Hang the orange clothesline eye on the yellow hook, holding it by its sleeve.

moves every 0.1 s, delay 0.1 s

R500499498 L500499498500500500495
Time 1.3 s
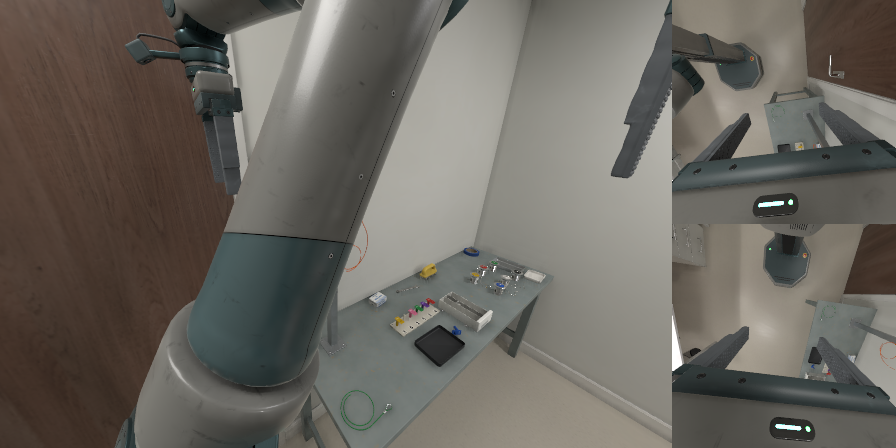C521 R576508288500600500443500582128e598481216 L448522357500600500443500582128e512467303

L503500503500502501500
L508503510501506503492
L516506521502511505500
L524509532502516507490e521512506
R500500498 L530511540503519509500e524514507
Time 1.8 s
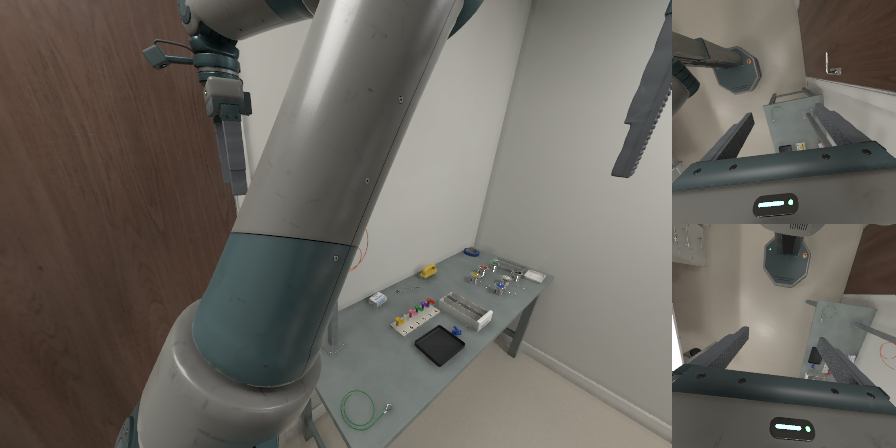C521 R576508288500600500443500582128e598481216 L452524363496600501451497587105e516469304

L533512545503521510491e525516508
L533513547503522510500e525517509
L533513547503523511491e524517510
L534513547503523510500e523517509
L535513546504523510491e523517509
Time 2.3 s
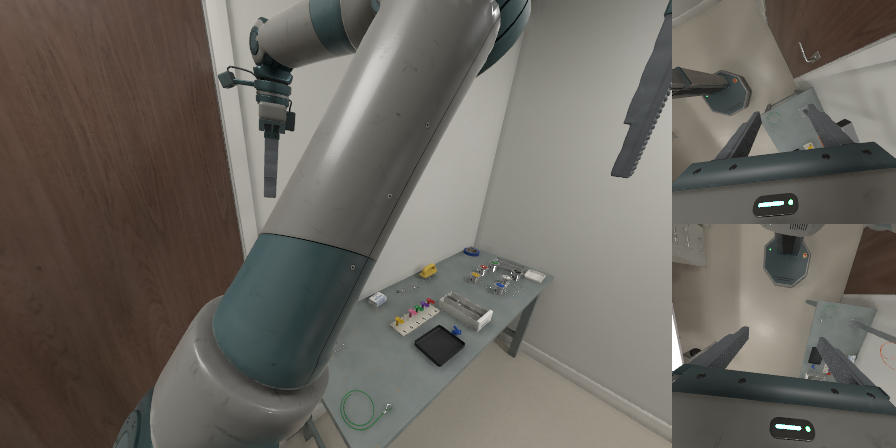C521 R576508288500600500443500582128e597481216 L465529382482598507481489598087e525475308

L536513545504523510500e523518509
L537514544504523510492e522518508
L539514543503523510500e522519507
L539515542503522510494e521519507
L540515540504522510500e521520506
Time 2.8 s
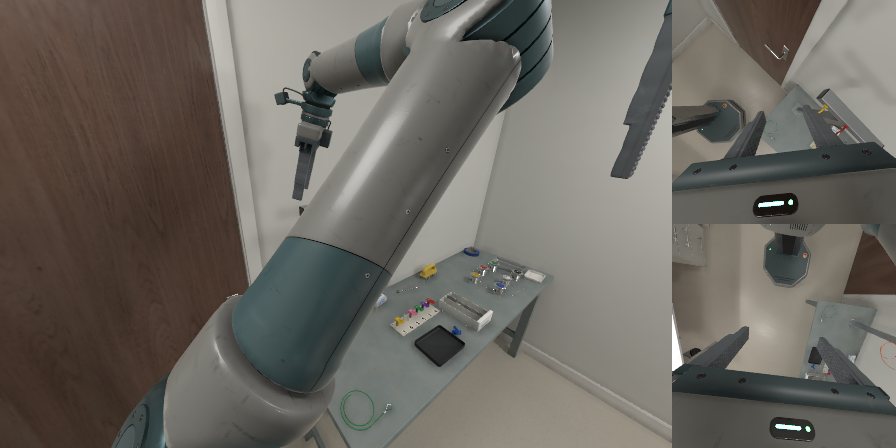C521 R576508288500600500443500582128e597481216 L479535400472594518514486598064e533482311

L541515538504522510494e521520504
L543515536504523510500e521520503
L545516535503523511493e521520503
L546516534503523511500
L547517532503523510494
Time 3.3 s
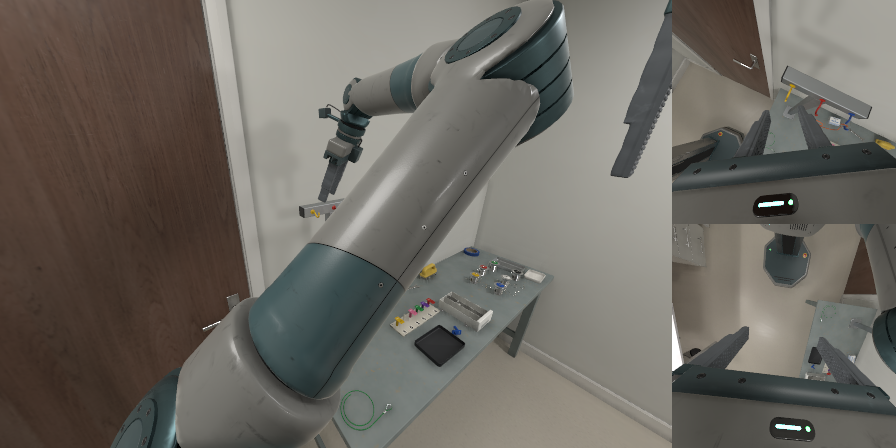C521 R576508288500600500443500582128e597481216 L496542416466589531545487588051e541489313

L548517532504523510500
L548517531504523510494
L548517531504523510500e516521505
L548517531503522510497e513520507
L545516528503521509500
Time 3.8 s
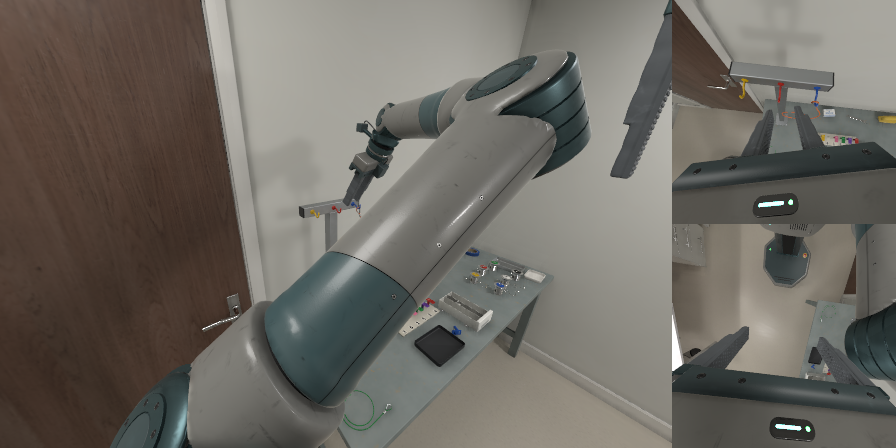C521 R576508288500600500443500582128e597481216 L515549429466583545571492570036e547497314

L538513524502518508500
L527509517502513506500
L516504509
hold
hold
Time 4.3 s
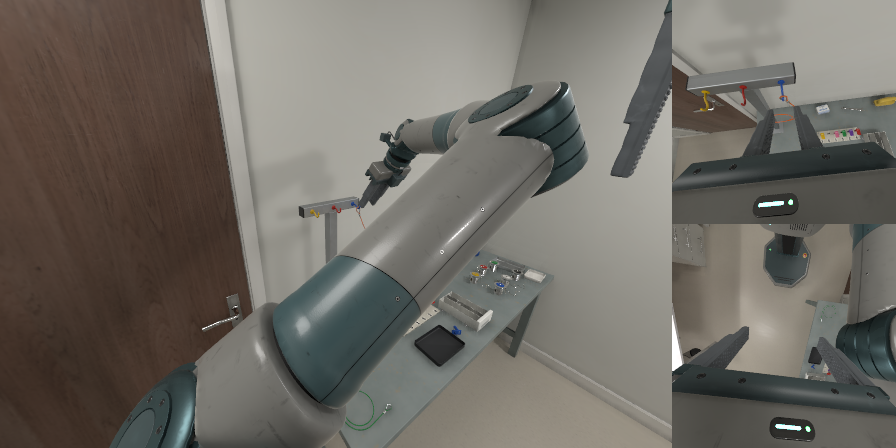C521 R576508288500600500443500582128e597481215 L526553436467579552582497557036e550501316

hold
L499499498
hold
hold
L499498497
L498498497
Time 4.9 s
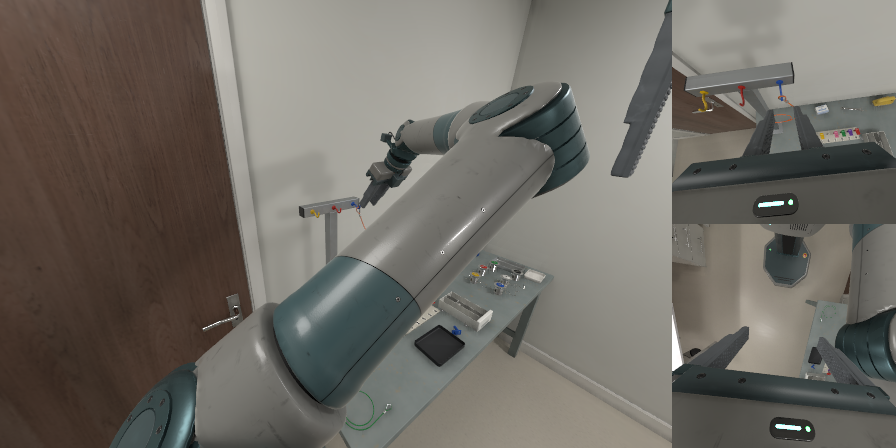C521 R576508288500600500443500582128e597481216 L526553437467579552583497556036e550501316

hold
hold
hold
hold
L498506502505501496497
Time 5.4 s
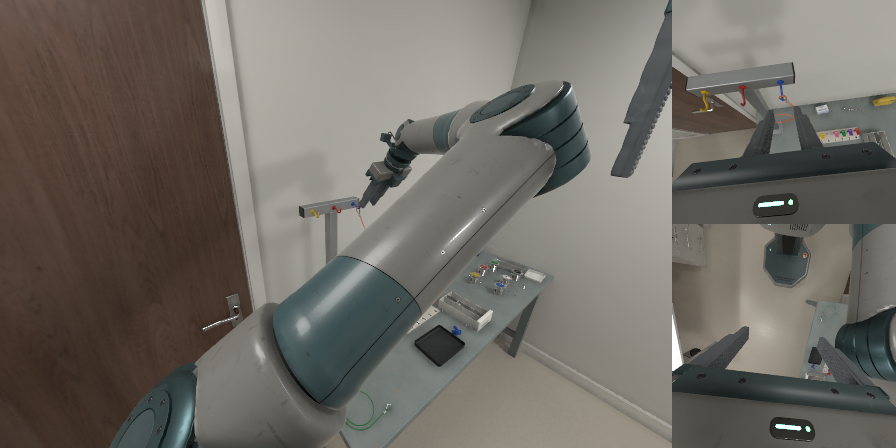C521 R576508288500600500443500582128e597481216 L526553436467579552583497556036e550501315

L497512505509501493500e498494494
L497511505509500493500e494489494
L498506502e491487498
L499501500503500498496e489487501
L499506502505500497500e491490501
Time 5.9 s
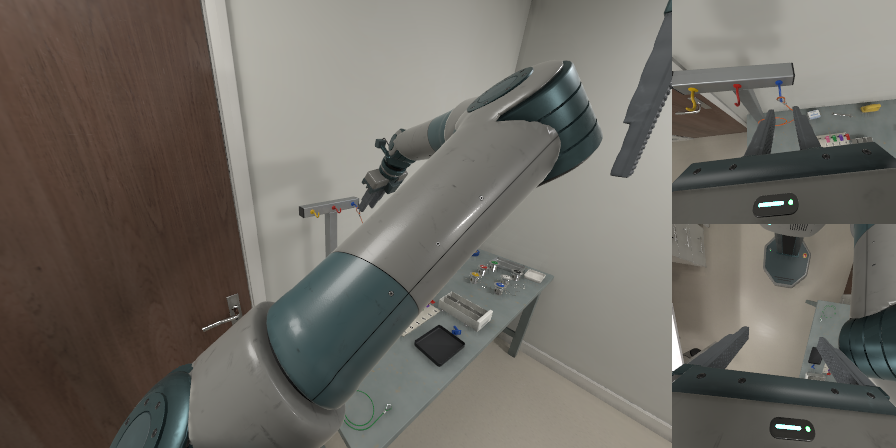C521 R576508288500600500443500582128e597481216 L525557438473576559582487555029e547497313

L498513507510501493497e493492499
L497520511514501490500e494493500
L495523514516500488500
L494522514514500490500
L494520515510500493500
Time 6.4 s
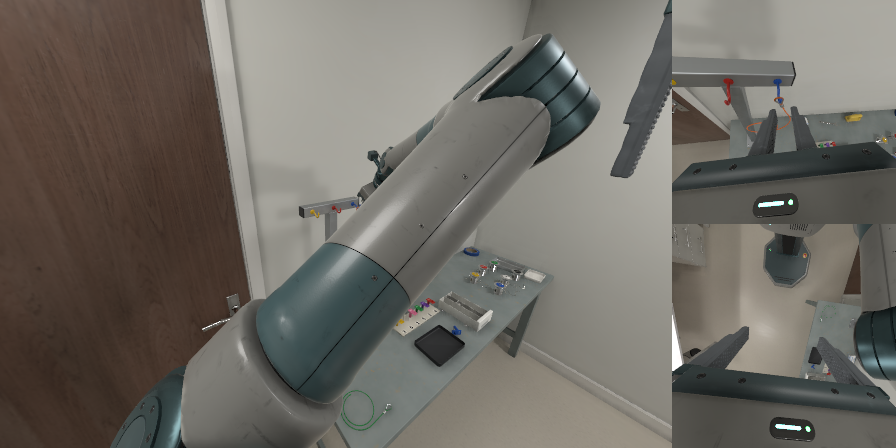C521 R576508288500600500443500582128e597481216 L524564443481568571580468551026e543493314

L494516515
L496515515
L497510511
hold
hold
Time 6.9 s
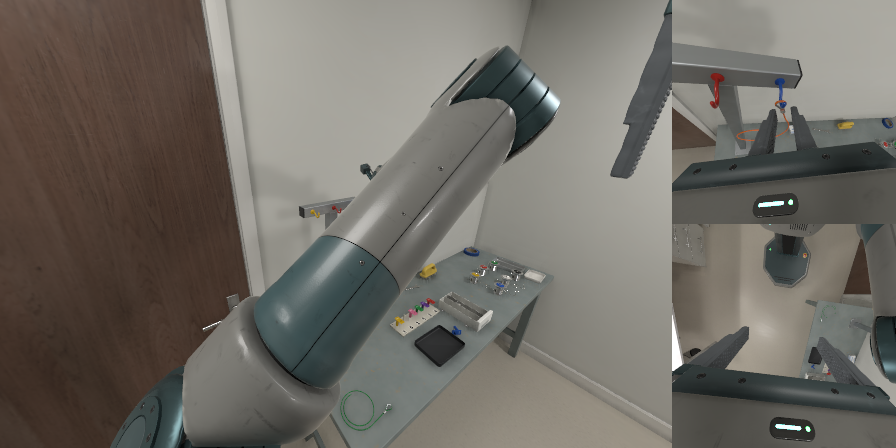C521 R576508288500600500443500582128e597481215 L523570449484565574579464550026e541494319

L499499498500500500474
hold
hold
hold
hold
hold
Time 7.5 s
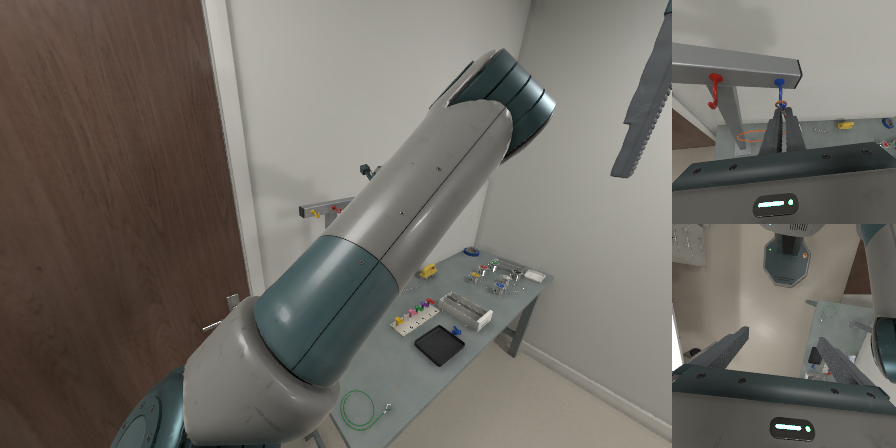C521 R576508288500600500443500582128e597481216 L523570449484565574579464550008e541494320

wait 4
L500498497
hold
hold
hold
L499497496496500499500
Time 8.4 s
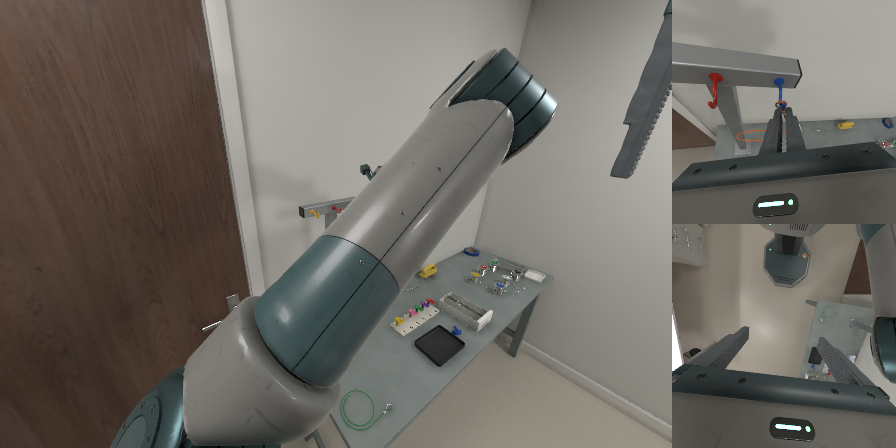C521 R576508288500600500443500582128e597481216 L523570449484565574579464550008e541494320

L499496493491500499500
L499495492487501499500
L499495491485501499500
L499495491485501499500
L500496490484502499500
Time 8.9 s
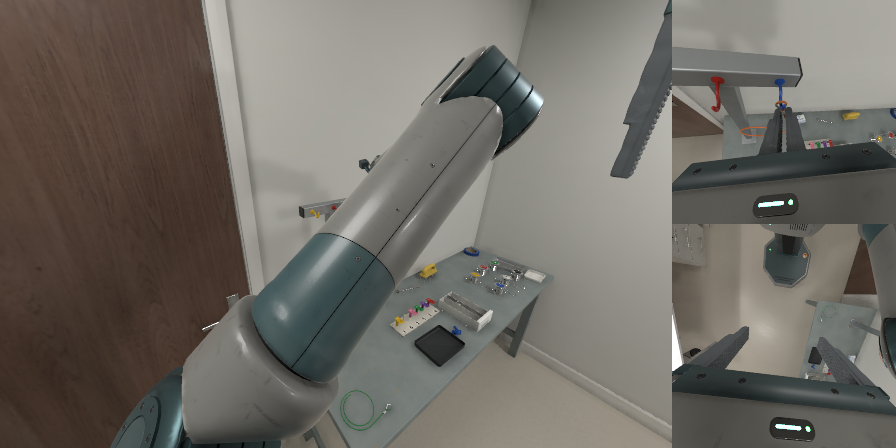C521 R576508288500600500443500582128e597481215 L523569446485576563579471554008e538493322

L500496490484502499500
L501496491484502499500
L501496491485502499500
L500496491485502499500
L500495491485503499500
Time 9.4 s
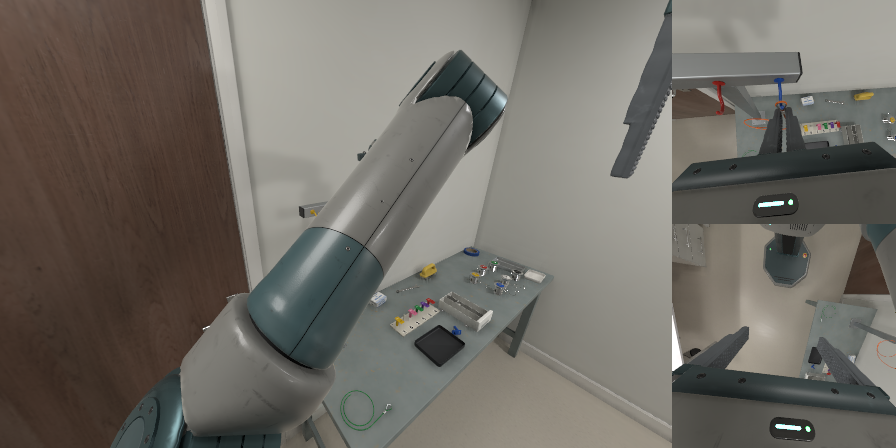C521 R576508288500600500443500582128e597481215 L523568444488588545580482557008e533492329

L500495492485503499500
L500494492485504498500
L501495492484504498500
L500495492484504498500
L500494493485504498500
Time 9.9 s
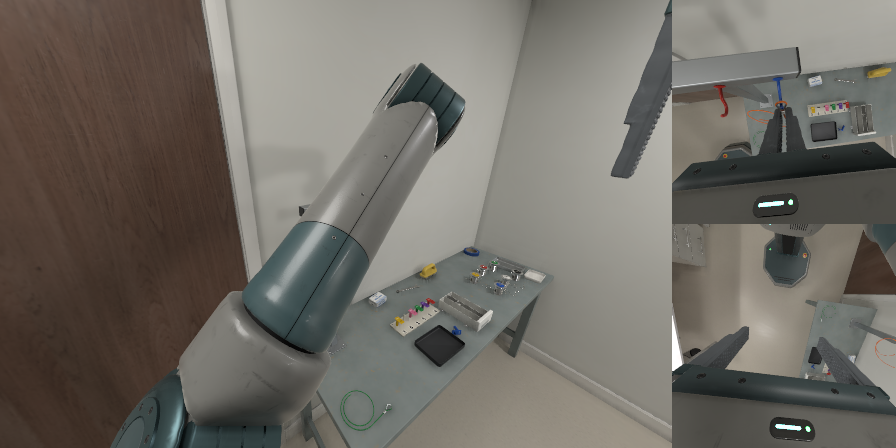C521 R576508288500600500443500582128e597481215 L524567441491596526583492556008e525493338

L500494493486504498500
L500493493487504498500
L501492492490503498500
L501491493
L501490494
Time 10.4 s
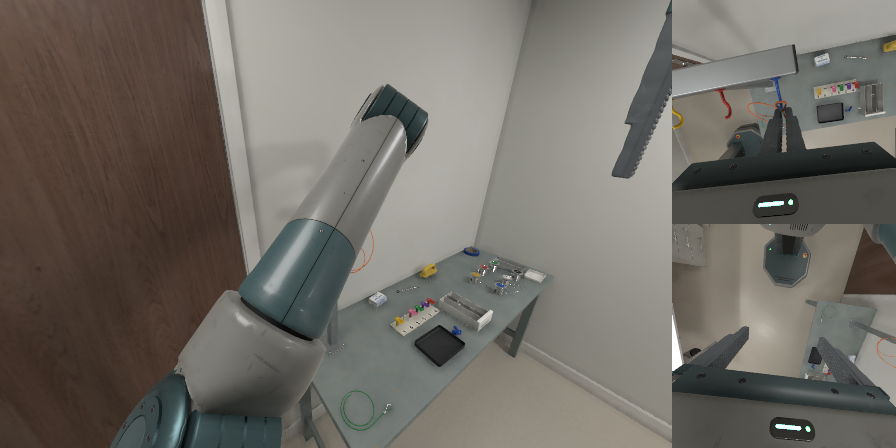C521 R576508288500600500443500582128e597481215 L524565439494599511585499553008e519496346

L502490494
L502489493
L504489492e499499499
L505489489e500496497
L504489486
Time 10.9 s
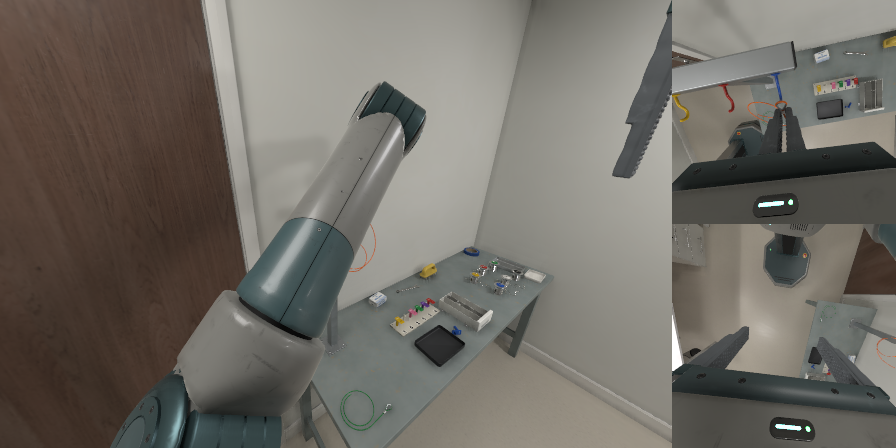C521 R576508288500600500443500582128e597481215 L525561437495599510585499553008e518495345

L496490480
L485492473
L469494467500499500500
L454496463
L444498461e486469470
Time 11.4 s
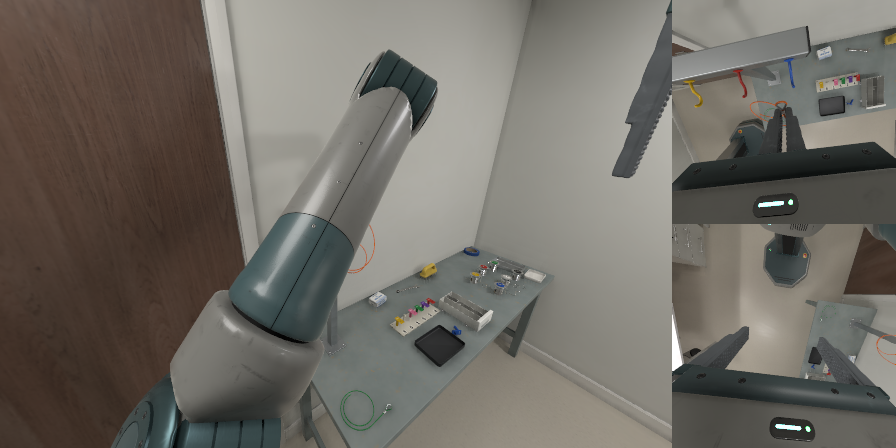C521 R576508288500600500443500582128e597481215 L518558428495599510585499553008e518486335

L439500461499498501500e481470472
L439501463
L442503467499498501500
L452504476
L463504484
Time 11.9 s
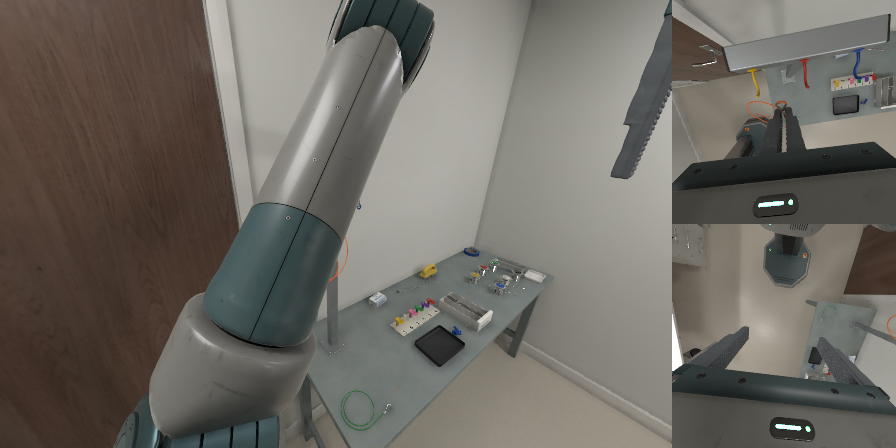C521 R576509288500600500443500582128e598481216 L496560415495599510584499555008e510475325

L478503491
L488501495
hold
hold
R499499497
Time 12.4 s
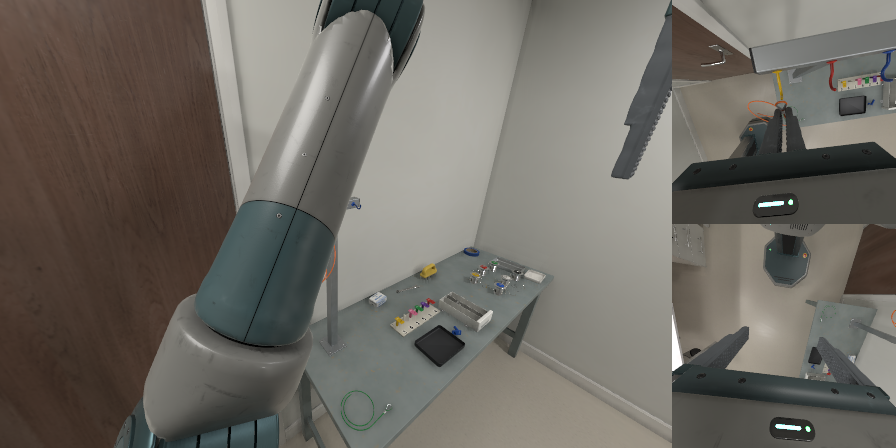C521 R576509288500600500443500582128e598481215 L490561413494599509584500555008e508473324

L500498498
hold
hold
hold
hold
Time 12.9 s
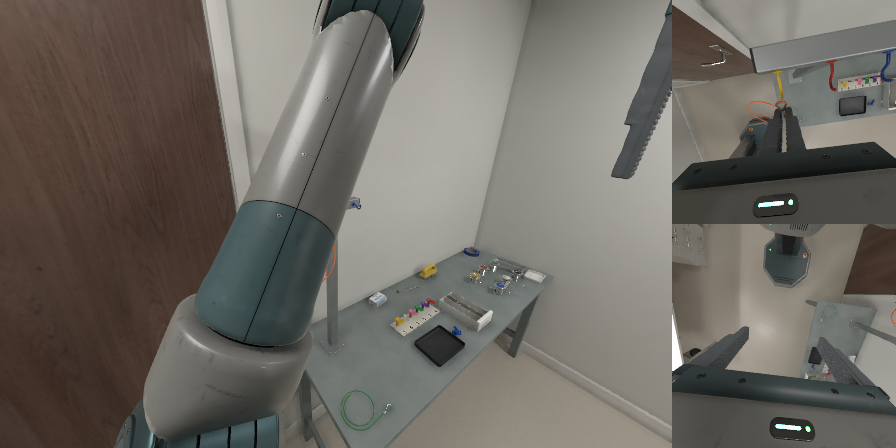C521 R576509288500600500443500582128e598481215 L490561413494599509584500555008e508473324

hold
hold
L499502500
L498505503501500500500
L497507504
L497507503
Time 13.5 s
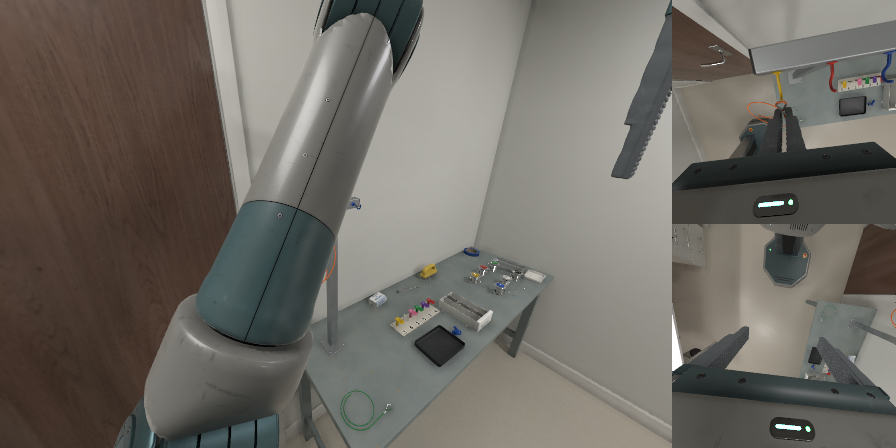C521 R576509288500600500443500582128e598481215 L490562414494599510584500555008e508474325

L497507502
L498507501501500500500
L498507501504499501500
L498506502508498503500e509501493
L498505502511497504500e514500486
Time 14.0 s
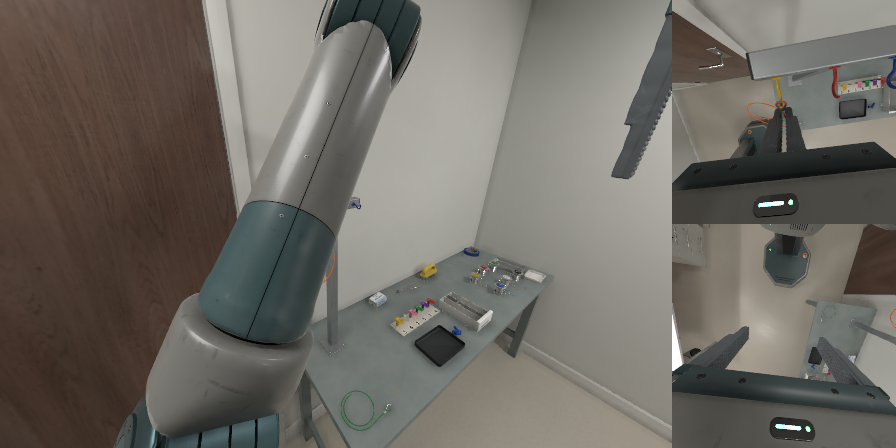C521 R576509288500600500443500582128e598481215 L489566415493599513583498556008e509475325

L498504503514497505500
L498504503515498505500
L497504503515498505500
L497504504515498505500
L497504505515498505500
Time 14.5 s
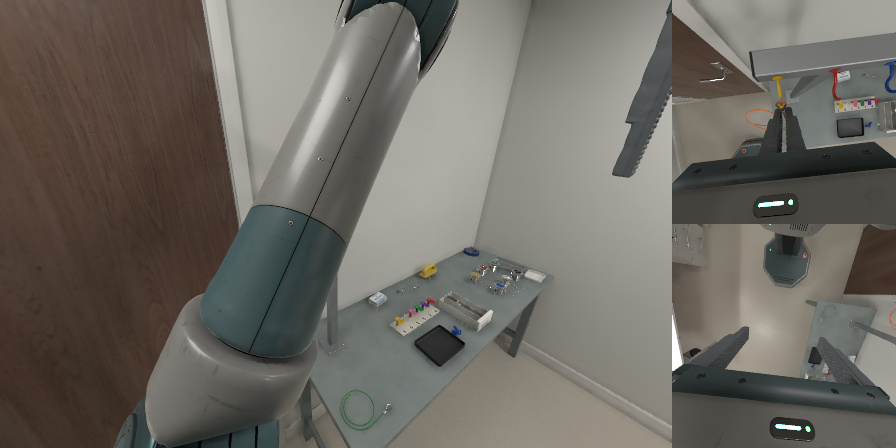C521 R576508288500600500443500582128e597481216 L488568418486594531581493558008e515474318

L497503505515498504500
L497503505515498504500
L497502505515498504500
L497502504516498505500
L497502504515499505500
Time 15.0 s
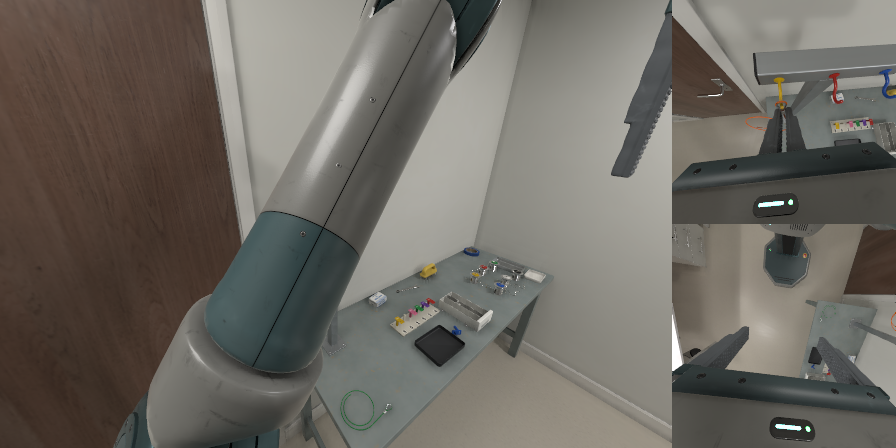C521 R576508288500600500443500582128e597481216 L487569420480585549581486558008e521475313

L497502504514499504500
L498500503510499503500
hold
hold
hold
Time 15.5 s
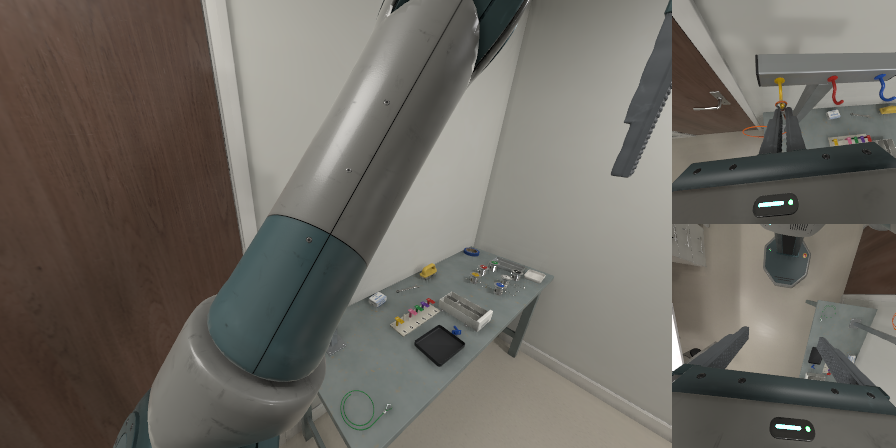C521 R576508288500600500443500582128e597481216 L487570422476577559581482556008e523475311

hold
hold
hold
hold
hold
